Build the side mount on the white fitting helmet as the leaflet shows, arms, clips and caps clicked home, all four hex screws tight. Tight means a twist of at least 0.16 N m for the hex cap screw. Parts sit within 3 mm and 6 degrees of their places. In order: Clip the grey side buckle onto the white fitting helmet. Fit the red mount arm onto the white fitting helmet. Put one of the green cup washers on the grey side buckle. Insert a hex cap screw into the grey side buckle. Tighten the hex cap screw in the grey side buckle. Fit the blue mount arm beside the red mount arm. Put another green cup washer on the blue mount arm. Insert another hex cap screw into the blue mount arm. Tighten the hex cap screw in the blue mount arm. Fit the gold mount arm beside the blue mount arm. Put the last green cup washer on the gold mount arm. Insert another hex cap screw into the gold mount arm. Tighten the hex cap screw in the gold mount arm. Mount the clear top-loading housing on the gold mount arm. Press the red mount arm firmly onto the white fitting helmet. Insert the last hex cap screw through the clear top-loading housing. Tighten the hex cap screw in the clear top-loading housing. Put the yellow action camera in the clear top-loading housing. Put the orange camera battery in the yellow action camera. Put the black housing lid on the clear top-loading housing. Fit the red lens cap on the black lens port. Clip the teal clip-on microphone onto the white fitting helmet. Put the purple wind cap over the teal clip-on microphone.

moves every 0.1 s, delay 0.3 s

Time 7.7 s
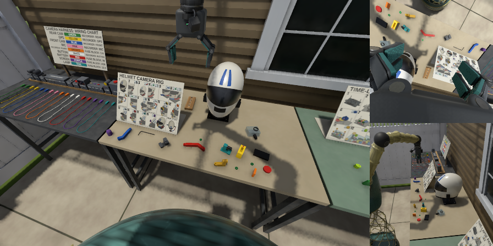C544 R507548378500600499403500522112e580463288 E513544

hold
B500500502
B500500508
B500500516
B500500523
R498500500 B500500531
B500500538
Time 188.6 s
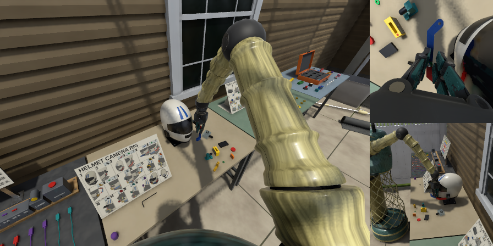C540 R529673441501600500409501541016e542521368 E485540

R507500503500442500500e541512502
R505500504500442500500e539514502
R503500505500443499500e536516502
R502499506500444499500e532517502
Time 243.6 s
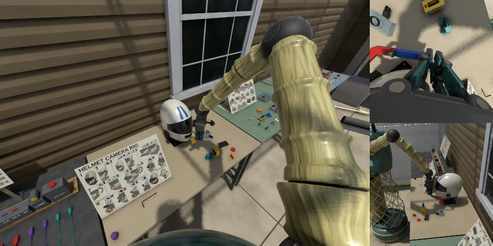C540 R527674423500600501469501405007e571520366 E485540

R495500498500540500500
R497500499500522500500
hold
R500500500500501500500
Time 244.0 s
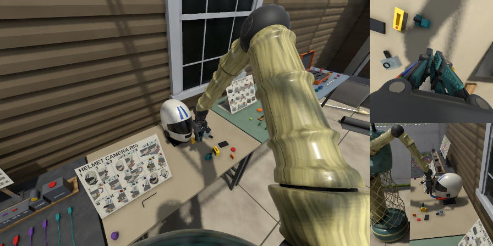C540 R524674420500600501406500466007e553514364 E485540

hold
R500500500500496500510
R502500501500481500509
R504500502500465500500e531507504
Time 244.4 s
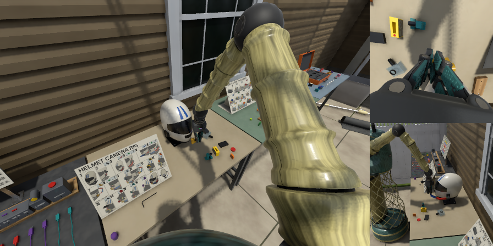C540 R524674420500600500402500478007e548513364 E485540

R506500503499452500500
R506500505499445500500
R504500506500442500500
R502500506500442499500
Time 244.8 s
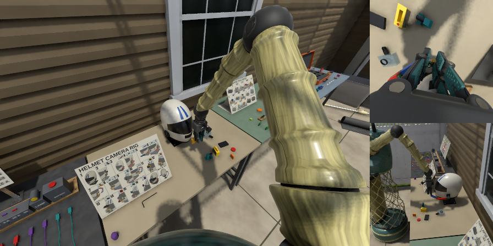C540 R525674421500600500417500444016e555514365 E485540

R500499506501444499500
R499500506500445500500
R498500506500444500500e532523503
R497500506500445500500e528522502
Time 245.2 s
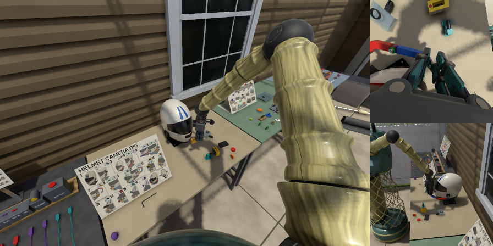C540 R527674423500600500480500402016e573521366 E485540

R495500505500446500500e521521502
R493500504500447500500e517519502
R493500502500451500500e514517502
R495500501500457500484
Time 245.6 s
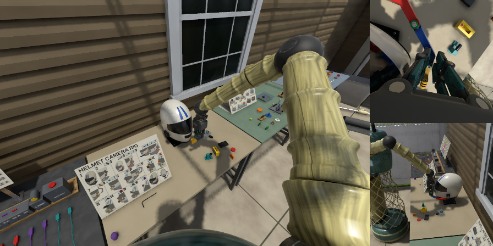C540 R526674426500600500568500427016e585530367 E485540

R498500500500484500500
R502499500500517500500
R504500498500540500500e492490499
R505500497501550501500
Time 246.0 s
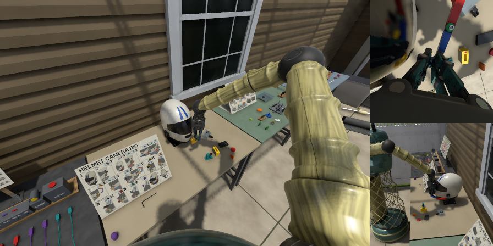C540 R524674427500600500599500485007e591538368 E485540

R505500496501552500500
R504500495500553500500
R503500494500554500500e478481498
R502500493500555500500
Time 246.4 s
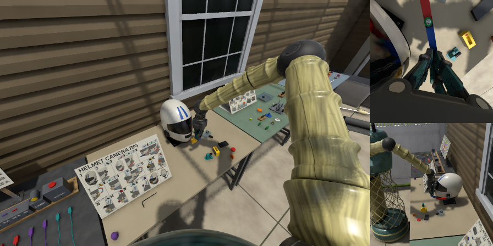C540 R526674427499600500573501431006e589533368 E485540

R501500493500555500500
R499500493500556500500
R497500493500558500500
R496499493500559500500
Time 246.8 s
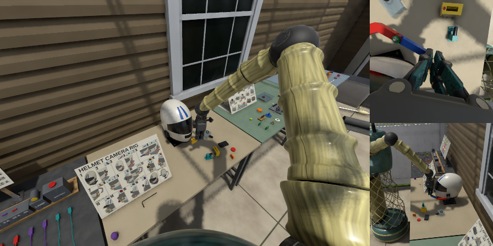C540 R527674424499600501498501400006e579524367 E485540

R495500495499556500500e464489497
R495500496500549500500
R496500497500538500500
R498500498500521500500
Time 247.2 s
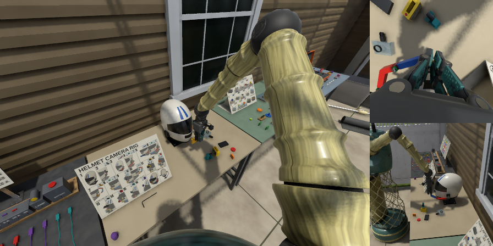C540 R525674421500600501422500437006e562516365 E485540

R499500499
hold
hold
R502499500499482500510
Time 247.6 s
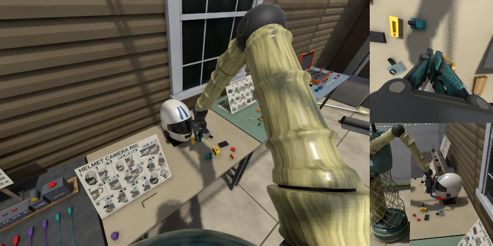C540 R524674420500600501402500479006e551513364 E485540

R504499501499464500500
R505500503500452500500
R506500504500445499500
R504500506500442499500
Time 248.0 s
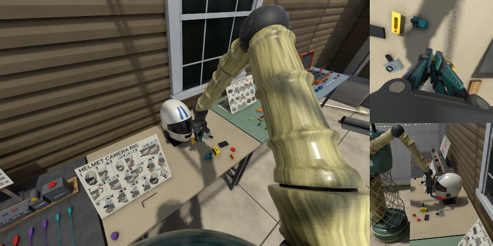C540 R525674421500600500408500461015e553514364 E485540

R502500506500442500500e543521504
R501500507500443500500e541522503
R500500507500445500500e533522503
R498500506500446500500e527521503
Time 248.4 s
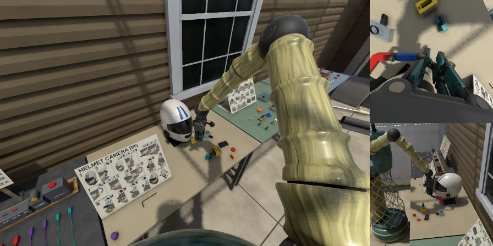C540 R526674423500600500467500406017e568519366 E485540

R496500506500447500500e523520502
R495500505500447500500e520520502
R494500503500448500500e517517501
R494500502500450500500e513517502
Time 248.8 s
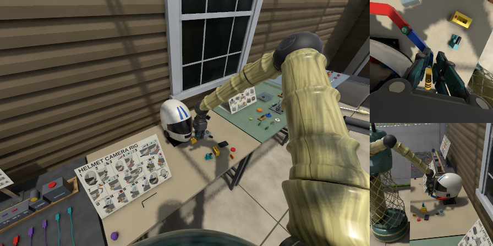C540 R526674425500600500539500408017e583528367 E485540

R494500502500455500500e511514501
R496500501500476500483e505508501
R501499500501511500500e498495499
R504499497501537500500
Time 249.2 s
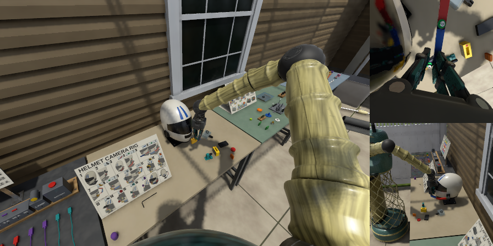C540 R524674427500600499596500471017e591536368 E485540

R505500496500548500500
R505500495500552500500e487484498
R504500494500554501500
R503500493500554501500
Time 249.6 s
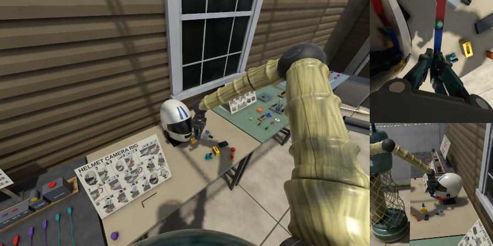C540 R524674428500600500591500459007e590535368 E485540

R502500493500553500500
R500500493499555500500
R498500493500557501500e470482498
R497500493500558501500
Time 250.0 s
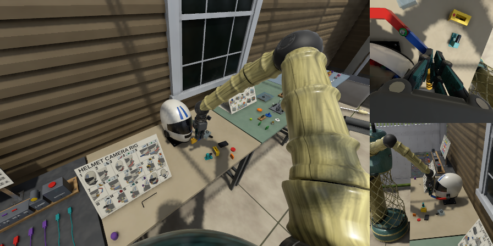C540 R526674425500600501524501403007e583527367 E485540

R496500494500558501500
R494500495500557500500
R494500497500551500500
R495500498500541500500
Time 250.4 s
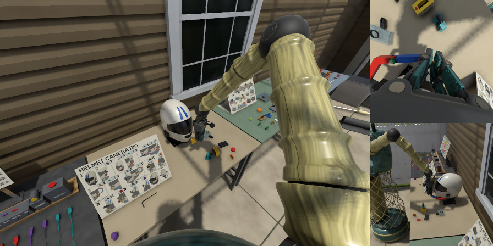C540 R526674422499600501441500419007e569519366 E485540

R497500499500524500500
hold
hold
R502500501500483500510
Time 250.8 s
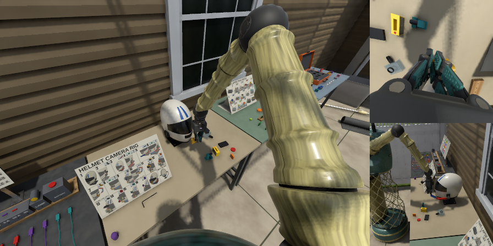C540 R524674420500600500404500472007e552514364 E485540

R504499502500464500509e532507503
R505500503500452500500
R506500505499445500500
R504500506499442499500
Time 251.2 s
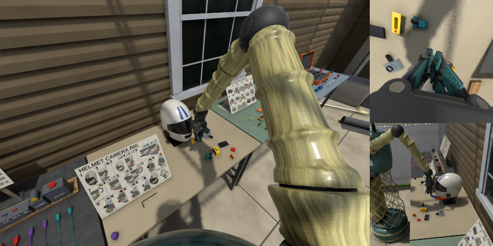C540 R524674420500600500405501468007e553514364 E485540

R502500506500443499500
R500500506500443500500
R500500506500444500500e536522502
R499500506500446500500
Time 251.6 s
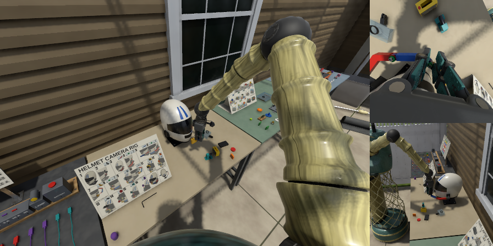C540 R526674423500600500467500406016e570520366 E485540

R497500506500448500500
R495500505500448500500
R493500503500447500500e519521502
R493500502500450500500e521523501
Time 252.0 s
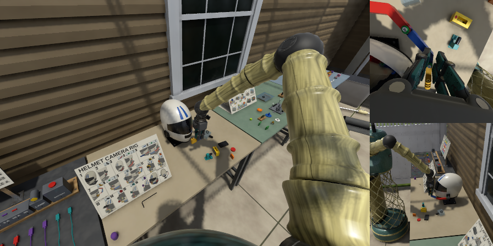C540 R526674426500600500549500413016e584529367 E485540

R495500502500456500500e515519501
R498500501500477500484
R501500500501511500500
R503499498501536500500e484481499
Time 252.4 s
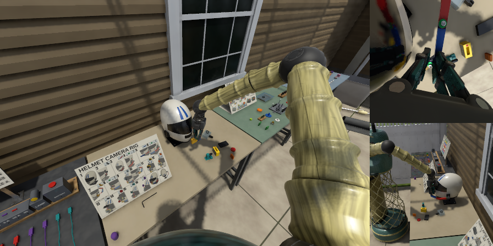C540 R524674428500600500596500471016e592538368 E485540

R504499496500548501500e476474499
R505500495500553501500e477475498
R504500494500555500500e478479498
R503500493500555500500
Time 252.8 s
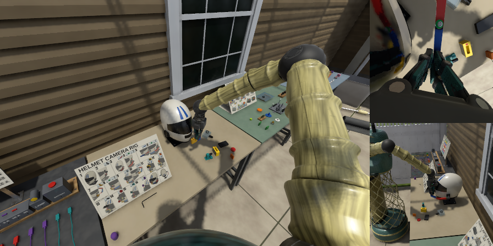C540 R525674427500600500587500451007e591536368 E485540

R502500493500556500500
R500500493499556500500
R498500493499556501500
R497500493500557501500
